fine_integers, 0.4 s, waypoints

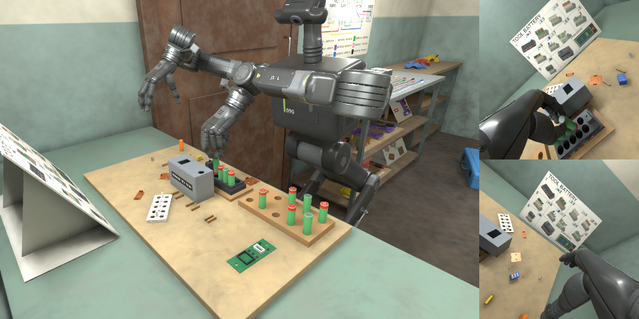R 488 -269 211, 0 0 -100, 100 0 0, 96, tips 15 -12 123, 21 106 124, 4 106 125, -13 107 122, -28 104 102. L 482 -2 120, 0 0 -100, -99 13 0, 8, tips 14 -36 124, 24 -62 126, 5 -56 124, -11 -43 56, -22 -42 51. Base. Camera 952 608 468, -61 -67 -43, -74 68 -1
48780,-26949,21066,-22198,-22204,25,9600,1498,-1203,12307,2111,10564,12424,396,10632,12533,-1253,10668,12163,-2814,10436,10223,48189,-220,12005,20671,-23595,-9,834,1438,-3550,12390,2404,-6199,12562,546,-5569,12354,-1055,-4274,5569,-2204,-4153,5109,0,0,0

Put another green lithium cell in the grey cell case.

48789,-26951,21056,-22203,-22211,30,9600,1492,-1200,12307,2112,10562,12425,393,10631,12533,-1256,10666,12164,-2816,10434,10224,48348,122,11904,20683,-23611,850,0,1655,-4524,12125,2223,-5263,12268,545,-5472,12310,-1077,-4302,5530,-2156,-4143,5137,-8,-2,0
